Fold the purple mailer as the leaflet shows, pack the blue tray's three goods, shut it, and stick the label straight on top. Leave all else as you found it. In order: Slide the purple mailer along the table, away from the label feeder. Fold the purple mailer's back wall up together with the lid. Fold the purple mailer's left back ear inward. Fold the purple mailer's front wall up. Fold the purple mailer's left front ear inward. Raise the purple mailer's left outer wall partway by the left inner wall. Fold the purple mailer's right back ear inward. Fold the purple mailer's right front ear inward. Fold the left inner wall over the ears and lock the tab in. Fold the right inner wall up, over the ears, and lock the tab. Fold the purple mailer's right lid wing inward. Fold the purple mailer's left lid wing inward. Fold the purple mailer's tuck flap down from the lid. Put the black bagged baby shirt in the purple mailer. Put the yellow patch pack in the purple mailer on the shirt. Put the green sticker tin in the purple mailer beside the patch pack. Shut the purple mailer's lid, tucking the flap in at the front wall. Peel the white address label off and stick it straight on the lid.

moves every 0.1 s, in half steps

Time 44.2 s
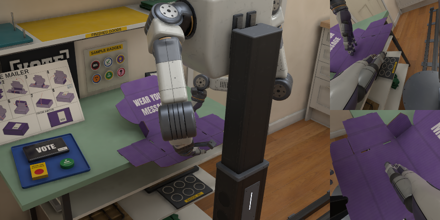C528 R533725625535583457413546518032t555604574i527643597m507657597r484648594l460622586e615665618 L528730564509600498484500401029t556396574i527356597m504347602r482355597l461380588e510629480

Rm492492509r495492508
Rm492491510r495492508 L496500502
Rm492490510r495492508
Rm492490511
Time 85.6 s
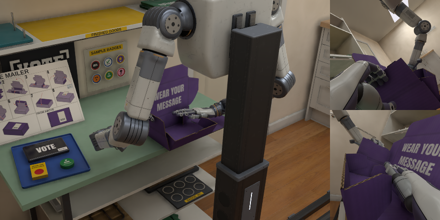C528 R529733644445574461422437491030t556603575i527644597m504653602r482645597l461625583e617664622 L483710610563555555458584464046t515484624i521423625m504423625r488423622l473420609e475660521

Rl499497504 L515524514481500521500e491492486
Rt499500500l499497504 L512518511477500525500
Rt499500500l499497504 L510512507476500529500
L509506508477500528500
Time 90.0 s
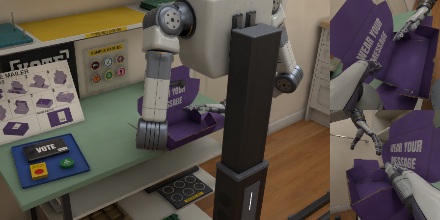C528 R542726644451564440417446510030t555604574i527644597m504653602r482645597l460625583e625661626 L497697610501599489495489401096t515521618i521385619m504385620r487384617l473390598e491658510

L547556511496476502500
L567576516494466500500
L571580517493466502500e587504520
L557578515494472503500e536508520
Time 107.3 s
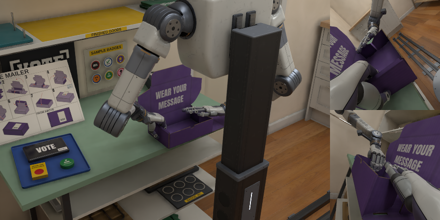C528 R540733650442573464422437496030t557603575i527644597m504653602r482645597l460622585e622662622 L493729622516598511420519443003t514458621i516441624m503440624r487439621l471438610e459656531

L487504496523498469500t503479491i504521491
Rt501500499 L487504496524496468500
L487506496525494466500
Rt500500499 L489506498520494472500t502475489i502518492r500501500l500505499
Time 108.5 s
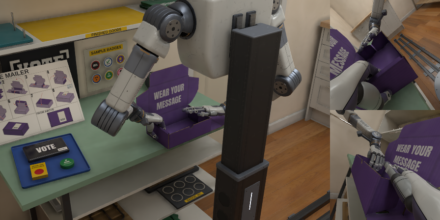C528 R540732650442574464422437496030t557603575i527644597m504653602r482645597l461623585e622662622 L492729622512599509420515442003t517459621i521441624m504441624r488441621l473439609e457655531

L506518505476498532500
Rt499501500l499498502 L506520505475498534500t503473486i500516494m500507498l500502500
Rl499498503 L504524504475498534500
L502524504478498526500
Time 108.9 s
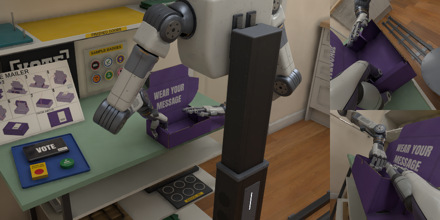C528 R540732650443573464422437496030t556604575i527644597m504653602r482645597l460623585e622662622 L493729622490599493420488441004t517461622i521442624m504442623r488443620l473441609e458657538

hold
Rl500497503 L497522500495500506500
Rt501500500 Lt502470485l500501500
Rl499497504
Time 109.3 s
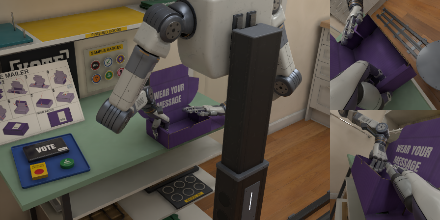C528 R540732650442573465423437496029t555604575i527644597m504653602r482645597l461623585e622662622 L493729622484598489421480442004t517462622i521443624m504443623r488443620l473442609e459658541

Rl499497504
Rt501500500l499498502 L494520497503500494500
L494518495509500484500
L491516495516500477500
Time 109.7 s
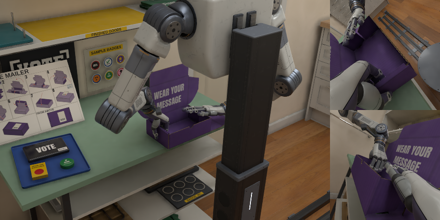C528 R540732650442573465423437496030t557603574i527644597m504653602r482645597l460623585e622662622 L493729622489599492420486442004t517462622i521443624m504443623r488443620l473442609e458657539

Rl499497503 L491514495520500472500
Rt498501500l499498502 L491514495521498471500
Rt499500500 L494512495519498471500
Rt501500500 L494510495519500471500
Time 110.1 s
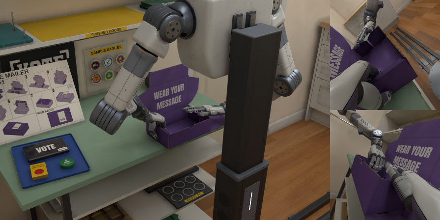C528 R539732650442574465423437495030t556604574i527644597m504653602r482645597l461622586e622662622 L492729622506600505420507441003t517460622i521442624m504442624r488442621l473442609e455655533

Rt501500500l499498501 L494510497520500472500
Rt500500499l498498500 L494508497521498471500t503473487i499517493m501508496r500504499l500503499
Rt499500500l498498500 L496506496521498471500
Rt499500500l498498500 L494504497521498471500
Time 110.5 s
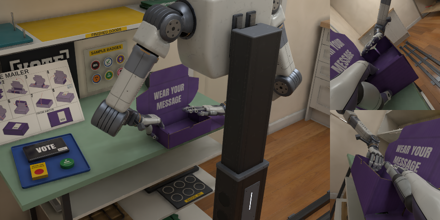C528 R540732650442574465423437495030t558603574i527644597m504653602r482645597l460622586e622662622 L492729622527594519423533445004t517460622i521442625m505442624r488441621l472438609e457655530

Rt498501501l499498500 L493504496523496469500
Rl499499499 L491504495521496471500t503470485i499515494m500505497l501504499
Rl499500498
Rl499500497 L493510496507496490500t503467484i499513495m499503499l502504499
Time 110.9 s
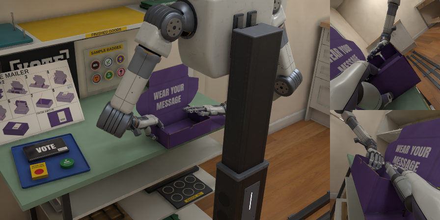C528 R540732650442573465423437495030t555604575i527644597m504653602r482645597l460623585e622662622 L492728622537589527427545449007t517465623i521443624m505444624r488443621l472437609e460657530

Rl498501497 L497512500496496504500
Rl499501496 L499512501488496513500
Rl499500497 L500512503485496519500m500504498l501503500
Rl500500498 L504514504484496521500
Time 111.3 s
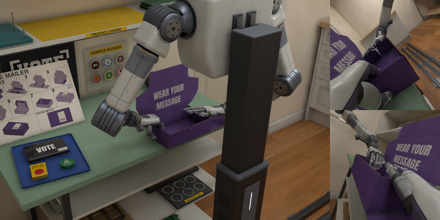C528 R540733650443573463422438497029t555604574i527644597m504653602r482645597l459624581e622662622 L492728621528594520424534445004t517461622i521442624m504442624r488442621l473438609e457654530

Rl500499502 L506514505481498523500t502472485i499516493m501507496r501505498
Rl501499504 L506514505480498525500e483496525
L509516505480498528500
L507518504479498529500
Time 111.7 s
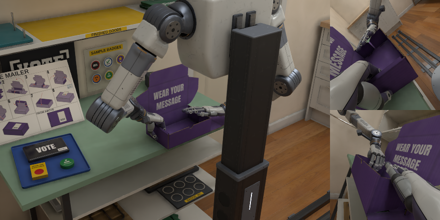C528 R540733650443573463422438497029t555604574i527644597m504653602r482645597l460624583e622662622 L492729622508600506420510441003t518460622i522442624m504442623r488442621l474440609e453653534

L506520505477498528500i498515494r500502499l499501500
Rl500499502 L506522505477498528500
L506524505477500531500
L504524504481500526500
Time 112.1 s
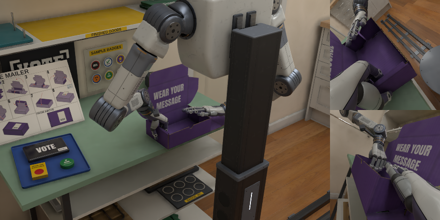C528 R540732650443573463422438497029t555604574i527644597m504653602r482645597l460624583e622662622 L492730622488599492420485442004t517462622i520443623m504443622r488443620l473441609e455656540

Rl500498503
Rt501499500l500497504
hold
Rl500498503
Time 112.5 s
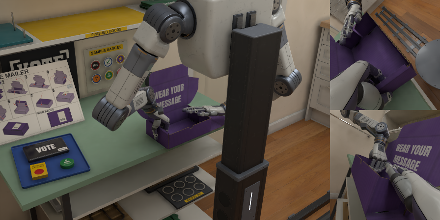C528 R540732650443573464422437496030t555604574i527644597m504653602r482645597l460624584e622662622 L493730622482598488421478442004t517463623i520444623m504444622r488444620l473441609e456657542

Rt499500500
Rt501500500l499498502 L496518499501500496500
Rl499497503 L494516497509500484500
Rt501500500l499496505 L493514496517500472500
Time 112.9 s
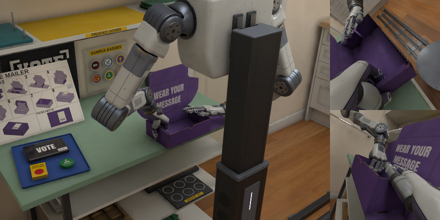C528 R540732650442573464422437496030t556603574i527644597m504653602r482645597l461624584e622662622 L493730622487599491420484442004t517463623i520444623m504444622r488444620l473441609e455656541

Rl499497503 L493512496521500468500
Rl499496504 L493510496523500469500
Rt499500500l499497502 L494510497523498469500
Rl499497503 L494508497523498469500
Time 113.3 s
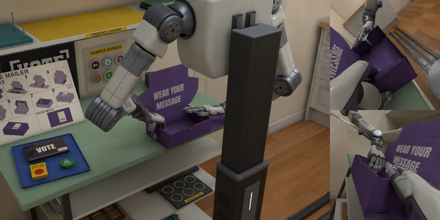C528 R539732650442574465423437495030t556604574i527644597m504653602r482645597l461622586e622662622 L492730622508599506420510441003t517461622i520443624m504442623r488442620l473441609e452653534

Rl498498501 L496506499523498466500
Rl498498501 L496506499524500468500t503473487i500516493m500508497r500504499l500502500
Rl498498500 L496504499524498468500
Rl498498500 L496502499524498468500
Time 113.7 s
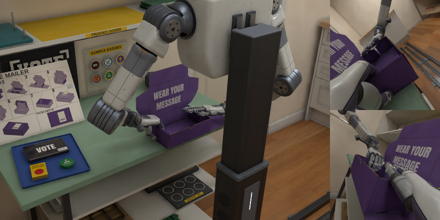C528 R539732650442574465423437495030t555604574i527644597m504653602r482645597l460622587e622662622 L492729622528594520424535446004t517462622i521443624m504443624r488442621l472437610e455654531

Rl498499499 L494502497525496464500
Rl498500498 L493504496524494465500t503468485i499513495m501504498l501505499
Rl499500498 L491506495517494475500t503466484i499512496m501502499r500501500
Rl499501497 L493508496507496490500
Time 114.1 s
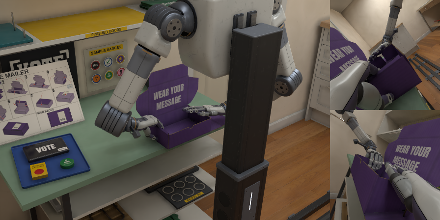C528 R540732650442573465423437495030t555604574i527644597m504653602r482645597l460623585e622662622 L493728622540587529429550450009t517467624i521442623m505444624r488443621l472435610e459656531

Rt502500500l499501497 L496510499496496504500t503464483m500503498l502505499
Rl498501496 L497512500488496513500
Rt501500500l498501497 L501512501485496519500e476486505
Rt498501500l498501496 L503514503483496522500i499514495m500505497r500503499l500502500
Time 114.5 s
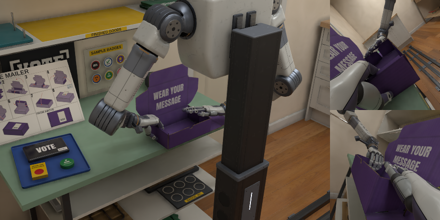C528 R540732650442574464422437496030t558603574i527644597m504653602r482645597l459625582e622662622 L492729621528594521424535445005t517462623i521442624m504443624r488442621l474438609e454653531

Rl499501497 L504514504480498525500
Rt499500500l499501496 L507512507478498526500t502472486i499516493m500508496r501506498l500502500
Rl499501496 L509512505477498528500
Rt499500500l499501496 L509514505477498531500
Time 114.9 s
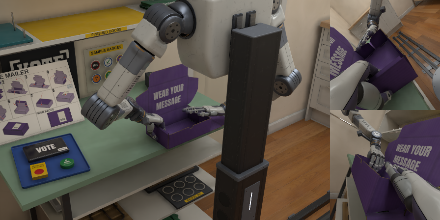C528 R540732650442574464422437496030t556604574i527644597m504653602r482645597l459627579e622662622 L492729621509599507420512442003t517460622i521442624m504442623r488443621l474440609e449651535

Rl499501496 L507518507476498532500
Rt498501501l499501497 L507520507476498532500t502471484i499514494m501505498r500504499l499501500
Rl499500497 L506522505476498532500
Rl500500497 L504522504478500526500
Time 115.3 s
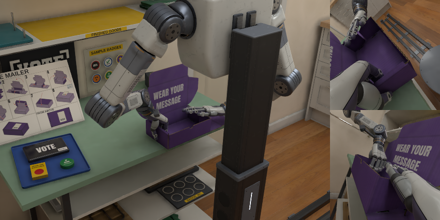C528 R540732650443574464422437496029t554604574i527644597m504653602r482645597l459628578e622662622 L492730622490599493420488441004t517462623i521444623m504444622r488444621l473441609e451653542

Rt500500501 L500520503486500515500
Rt501500500l500500498
Rl501496506
Rt498500500l501495509
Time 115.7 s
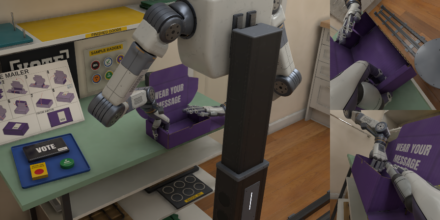C528 R540733650443573463422438497029t555604574i527644597m504653602r482645597l458628575e622662622 L493730622481597486422477442004t517463623i521445622m505444622r488445621l473441609e452655545

R499502501t499500501l502494509
R499492501t501499501l501498504
R499482501t503499501l500498503
R499472501l500500501
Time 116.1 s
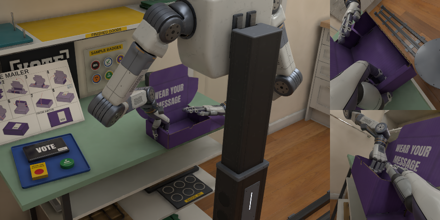C528 R540732649443573463422438497029t555604575i527644597m504653602r482645597l460623584e623662622 L493730622481597486422477442004t517463623i521445622m505444622r488445621l473441609e452655545

R500468500500502500500
R502470474505506488500t499501499
R505472445512510478500
R504470422516512471500
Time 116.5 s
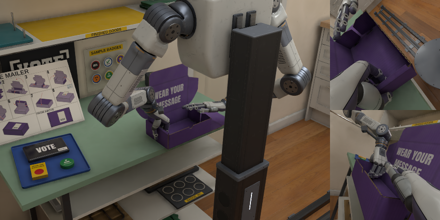C528 R541725644448579468417444498029t556604574i527644597m504653602r482645597l460623585e631657615 L493730622481597486422477443004t517463623i521445622m505444622r488445621l473441609e452655545

R502470418517514470500t501500500l500500499
R495472417517514470500
R486474414517514472500l500500499
R464480415516516477500t499500500
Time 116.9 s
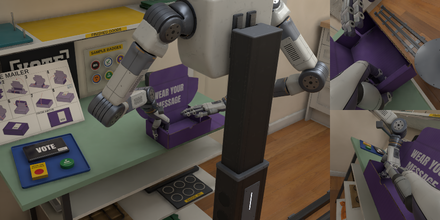C528 R541720629462590481408461500030t557604574i527644597m504653602r482645597l460623585e642648601 L493730622481597486422477442004t517463623i521445622m505444622r488445621l473441609e452655545

R443492415515516478500t499500500l500500501
R428500415512516481500e430498384
R427504422511514483500e423496397
R444518446507510487500e445502441
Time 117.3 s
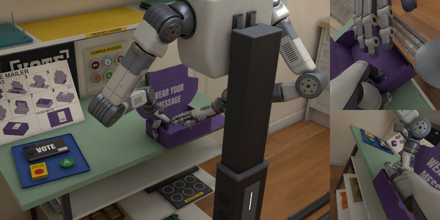C528 R529719610475597494404475509030t556604574i527644597m504653602r482645597l460623585e630646580 L492730622481597487422477442004t517463623i521445622m505444622r488445621l473441609e452655545

R466530472505506491500e467510483
R488534492e492514514
R499528501e504512522
R503522503e505510521
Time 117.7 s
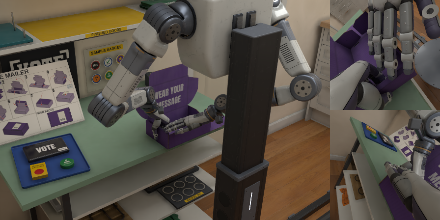C528 R525724606478598497403479511030t556604574i527644597m504653601r482645597l460623586e626648579 L493730622481597486422477442004t517463623i521445622m505444622r488445621l473441609e452655545

R502520504m500499501
R500522503m500499502
R501524501m500499502
R504526501i499497503
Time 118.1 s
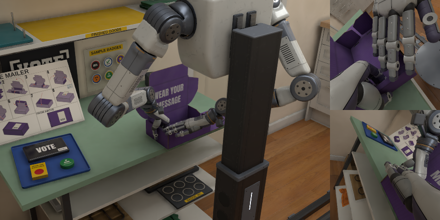C528 R525728606477597498403477511033t556604574i527645596m505659595r482645597l460623586e627650582 L493730622481597486422477442004t517463623i521445622m505444622r488445621l473441609e452655545

R504526504i499497503
R504522504i499497502
Rm499492511
Rm498490513
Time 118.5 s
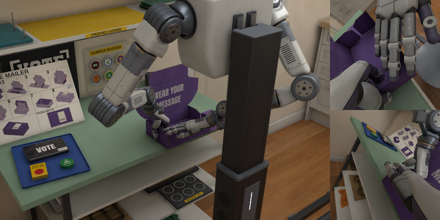C528 R525729606475597498404475510036t556604574i528647592m506662591r482645597l460623586e629650585 L493730622481597486422477442004t517463623i521445622m505444622r488445621l473441609e452655545

R503514503i498494507m498489515
Ri497493508m498487516
R503508503i497493509m498486517
R503494503i497493509m497485518
R503484503i497493508m497483519
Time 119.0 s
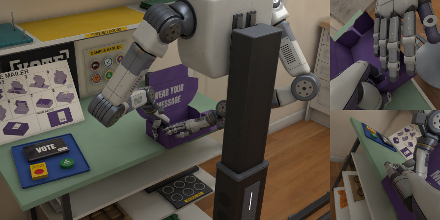C528 R524728606475597498404475510032t556604574i527644596m505658596r482645597l460623586e629650585 L493730622481597486422477442004t517463623i521445622m505444622r488445621l473441609e452655545

R500476503i497496505m498483518e493490475
R503472506500498489500m499484516e495492479
R508468512505492477500i500502498e485492472
R509464517508488467500i502503497m499490509e475496471
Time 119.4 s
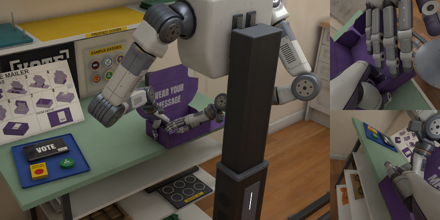C528 R525723606479598498403479508025t556604574i525640601m504648608r482645597l460623586e628648580 L493730622481597486422477442004t517463623i521445622m505444622r488445621l473441609e452655545

R508462521511486464500i502503496m499491507e471504481
R504472520511490470500m500495503e477512498
R499494516m501507494e488514513
R498514509501498493500m501510491e499514521
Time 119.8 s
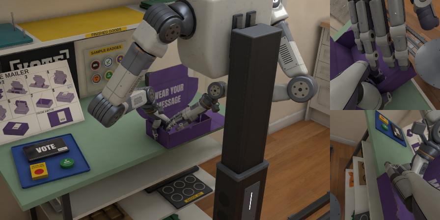C528 R527717610501600505400501500023t556604574i526643597m503640614r482645597l460623586e624650579 L492730622481597486422477442004t517463623i521445622m505444622r488445621l473441609e452655545

R502522504m501510491e508510527
R506522503m501505496e514508526
R504526501m502505495e512506525
R504528501m502505494e509508522
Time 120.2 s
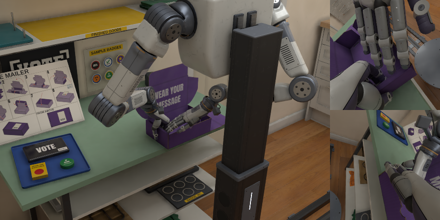C528 R528720611500600505400500500028t556604574i527643597m503651605r482645597l460623586e626651585 L493730622481597486422477442004t517464623i521445622m505445622r488445621l473441609e452655545

R501528501i500499501m502504495e507508522
R504532501i500499502e504510522
R504532501i500499502m502501499e501510520
R504530501i500497505e496510513
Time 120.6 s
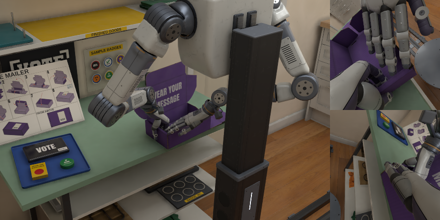C528 R529723611497600505400497500034t556604574i526647592m504659595r482645597l460623586e630652590 L492730622481597486422477442004t517464623i521445622m505445622r488446620l473441609e452654545

Ri501496505m501498503
R499518501500500489500m501495506
Ri501493509m501494508 L499518501499500501500
Ri501494508m501494508
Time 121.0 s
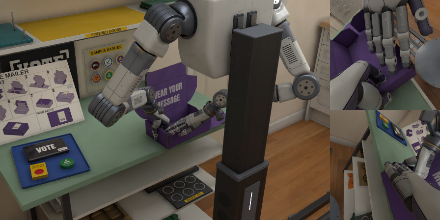C528 R530725611495600505400495500035t556604574i526648592m504660593r482645597l460623586e631652592 L492730622481597486422477442004t517464623i521446622m505445622r488446620l473441609e452655545

Ri501494508m501493510
R500516500i502493508m501492510 L497518500
R499502501i502493508m501492511e486508495
R497486500i502492508m501491511e490508505
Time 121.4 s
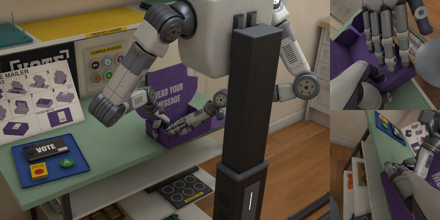C528 R530724611494600505400494500034t556604574i526646594m504658596r482645597l460623586e631652593 L493730622481597486422476442004t517464623i521446622m505445622r488446621l473441609e452655545

R496476499i502494506m502490512e490506502
R494468497i502496503m502491509
R497456492i502497501m500498502
R501452487498498496500i501501497m499504495
